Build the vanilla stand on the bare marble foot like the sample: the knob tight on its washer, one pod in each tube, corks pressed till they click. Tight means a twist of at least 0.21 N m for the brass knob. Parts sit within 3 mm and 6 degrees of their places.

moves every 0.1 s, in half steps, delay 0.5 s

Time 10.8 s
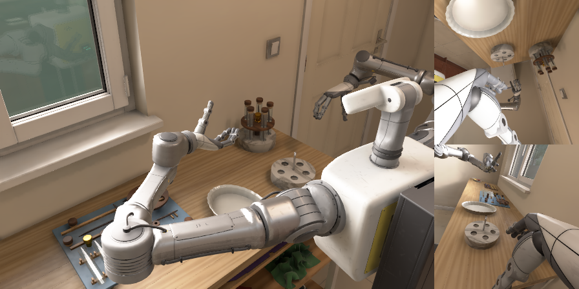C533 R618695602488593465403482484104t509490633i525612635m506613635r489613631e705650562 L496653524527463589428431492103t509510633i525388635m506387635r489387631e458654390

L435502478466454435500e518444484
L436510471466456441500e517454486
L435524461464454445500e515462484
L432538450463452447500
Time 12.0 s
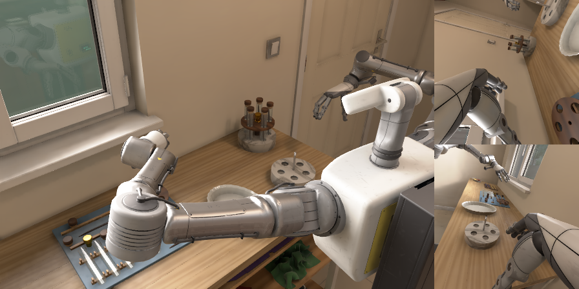C533 R618694602488593465403482484104t509490633i525612635m506613635r489613631e705650562 L446684507464584541452521415103t509510633i525388635m506387635r489387631e467629381

L522514449477486472500
L520508460481490479500
L514504472487492485500
L508500486
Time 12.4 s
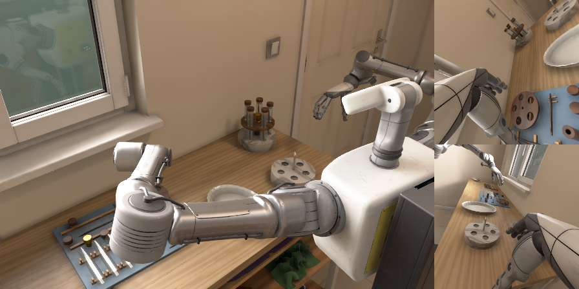C533 R618694602488593465403482484104t509490633i525612635m506613635r489613631e705650562 L448692492483597515473510404103t509510633i525388635m506387635r489387631e470626378

L504500493497498497500
L503498497
hold
hold
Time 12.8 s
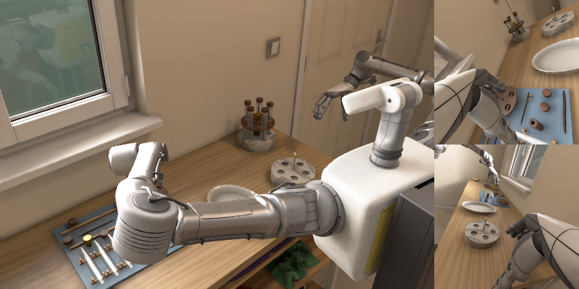C533 R618694602488593465403482484104t509490633i525612635m506613635r489613631e705650562 L453695483499600501482501402103t509510633i525388635m506387635r489387631e472624376

hold
hold
hold
Le494510500
L501498496
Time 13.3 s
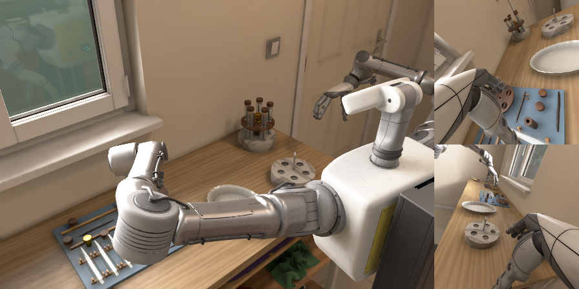C533 R618694602488593465403482484104t509490633i525612635m506613635r489613631e705650562 L453695482500600500483500401103t509510633i525388635m506387635r489387631e472624376

L501496499
hold
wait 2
Lr499511501
Lr499545493
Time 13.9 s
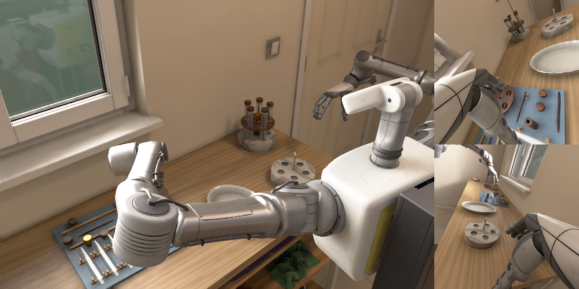C533 R618694602488593465403482484104t509490633i525612635m506613635r489613631e705650562 L453695482500600500483500401103t509510633i525388635m506387635r489387631e472625376

Li501500500r500563468
Lr501553444
Lr502524450
Lr501505473
Lr500500492
Lt500498501i500501500r500500497
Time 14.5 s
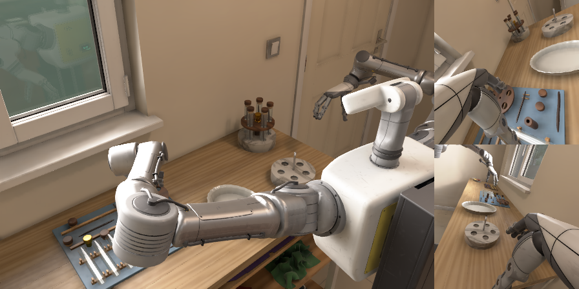C533 R618694602488593465403482484104t509490633i525612635m506613635r489613631e705650562 L453695482500600500483500401103t509510633i525388635m506387635r487433622e472625376

L501502499t501494501i500504501m500504500
L501506499t501491501i500507501m500507500
L501512499t502490500i500510500m500510500
L500512497t501493500i500511500m500511500
